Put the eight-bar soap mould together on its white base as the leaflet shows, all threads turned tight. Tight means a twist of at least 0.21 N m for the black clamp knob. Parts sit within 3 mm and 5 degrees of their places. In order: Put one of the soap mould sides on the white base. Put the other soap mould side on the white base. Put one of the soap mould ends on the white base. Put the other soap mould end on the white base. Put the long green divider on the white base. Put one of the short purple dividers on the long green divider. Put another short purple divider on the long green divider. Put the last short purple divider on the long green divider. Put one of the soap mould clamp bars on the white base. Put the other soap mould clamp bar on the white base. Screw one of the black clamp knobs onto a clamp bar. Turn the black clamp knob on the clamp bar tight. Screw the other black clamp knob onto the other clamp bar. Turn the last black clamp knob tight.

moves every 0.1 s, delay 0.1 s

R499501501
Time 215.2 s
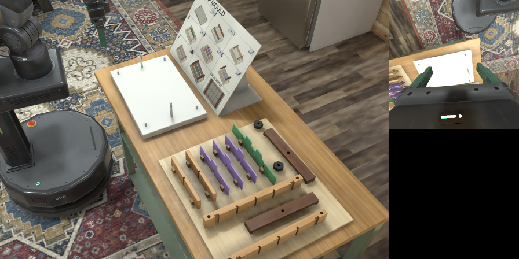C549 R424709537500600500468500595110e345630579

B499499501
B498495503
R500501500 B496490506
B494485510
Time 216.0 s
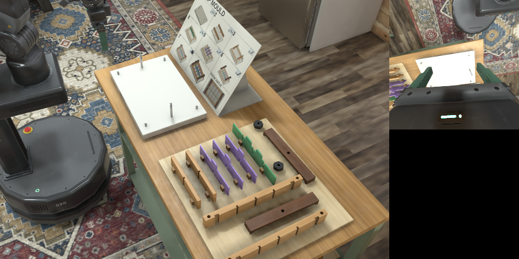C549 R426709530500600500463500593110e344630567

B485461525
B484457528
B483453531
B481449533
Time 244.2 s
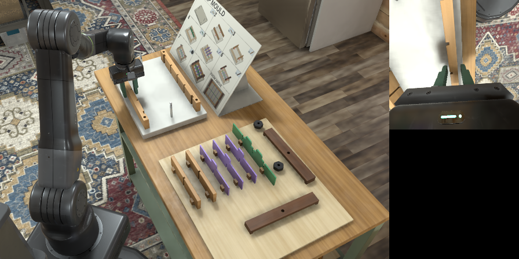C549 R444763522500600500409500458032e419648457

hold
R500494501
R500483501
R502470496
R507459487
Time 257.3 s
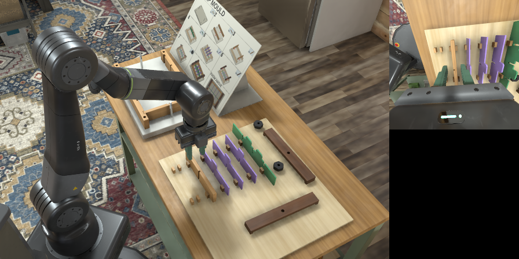C549 R503753441500600500589500545032e438635416

R501513499
R500506501
hold
hold
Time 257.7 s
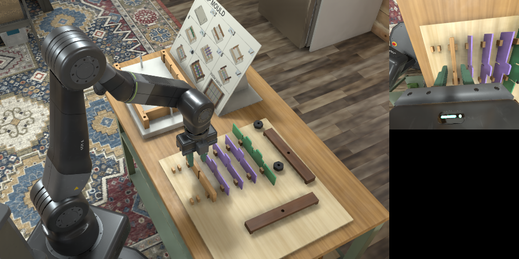C549 R504756440500600500589500545032e440635417

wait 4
R499508501
R499516501
R499521501
R499523501
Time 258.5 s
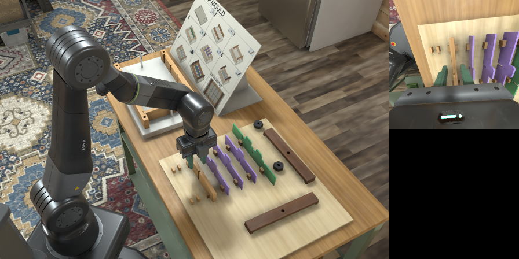C549 R504762440500600500589500545032e443637419

R499518502
R499512502
hold
R500503501
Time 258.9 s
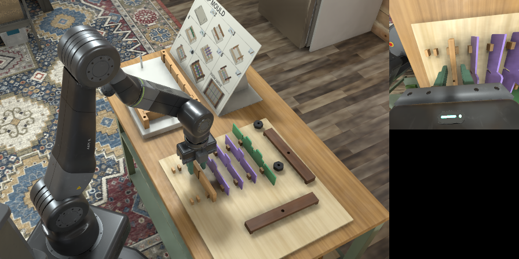C549 R504767441500600500589500545032e446638422

R500501501
R499501501500500500468
hold
hold
hold
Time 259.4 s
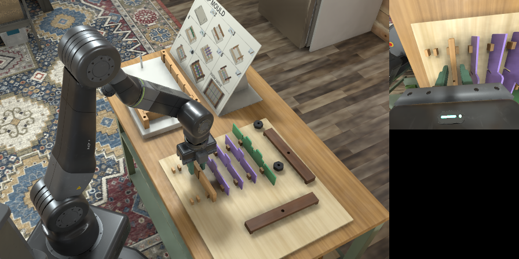C549 R504767440500600500589500545012e446638422

hold
hold
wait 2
R499489501
R499475502
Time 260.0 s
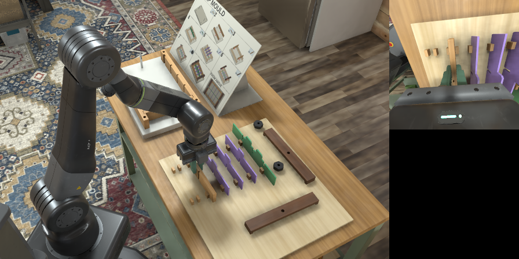C549 R504767440500600500589500545011e445638421

R498459504
R496449509500499500500
R489450523500495500500
R482460539499490501500
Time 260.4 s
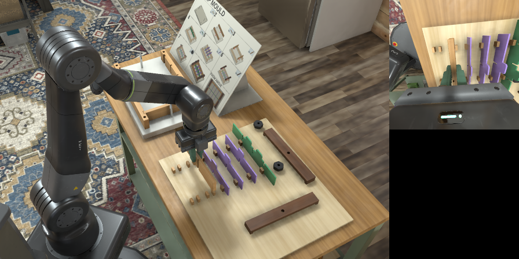C549 R503747443501600501589499546011e433633413

R476477553499484501500
R472491559500480500500
R471499562501476500500
R470502562500472501500
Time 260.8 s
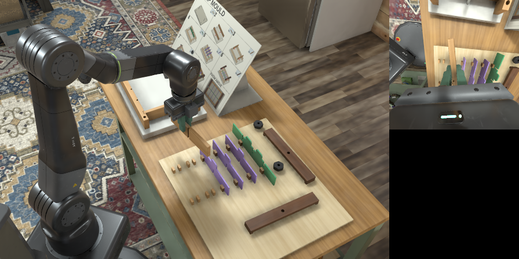C549 R492738465501600500574500567011e429633419

R470503562500471501500
R470503562501471500500
R470503562501471500500
R471503562500471501500
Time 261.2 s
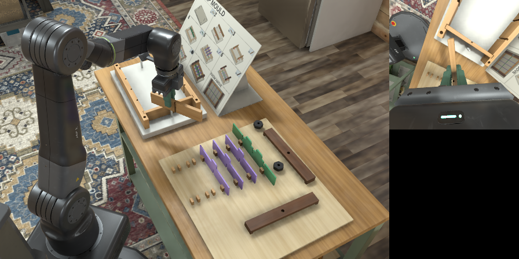C549 R479738491501600500539500592011e428637431

R471503563500472501500
R471503563500472500500
R470502562500471500500
R470503562501472500500
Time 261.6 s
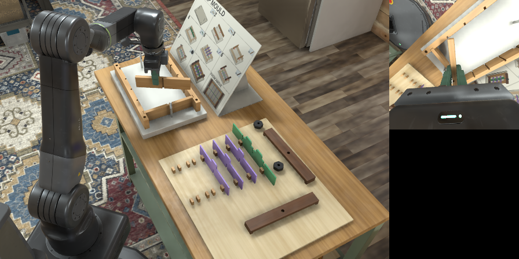C549 R467738518500600499497501600011e426644448

R471503562501475501500
R471503562500479501500
R471506561500485500500
R473511556501491500500
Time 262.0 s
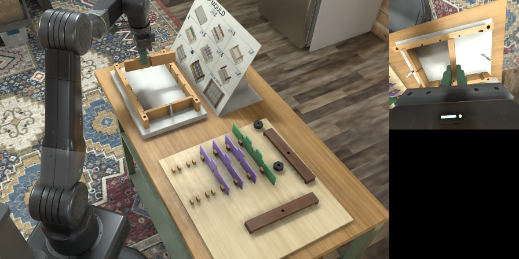C549 R454738544500600499463501593011e422656466

R480520541501495500500
R489526525
R495523512
R498515505
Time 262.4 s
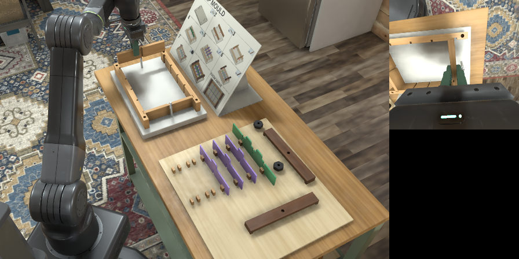C549 R447746559500600500457500590011e420665476

R499508502
hold
hold
hold
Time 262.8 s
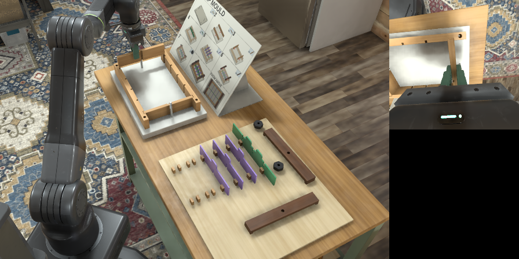C549 R447749559500600500458500591011e420666476

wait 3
R500503501
R500504501
R501505502
R500506502
R500507502
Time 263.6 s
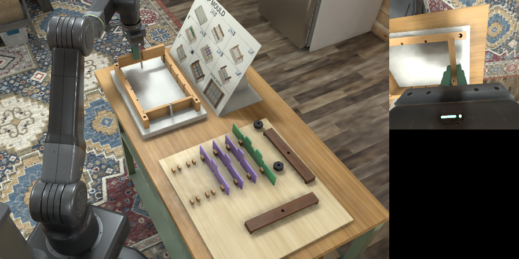C549 R447750559500600500458500591011e421666477

R499507501
R500507501
R499507501
R499507502
